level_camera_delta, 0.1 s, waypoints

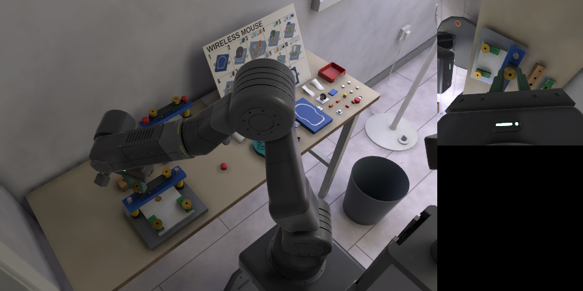R -240 798 516, 0 100 0, -93 0 37, 27. Base. Camera 945, -2 77 63, 100 2 0

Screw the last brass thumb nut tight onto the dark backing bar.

R500502500500500500473 B500500500
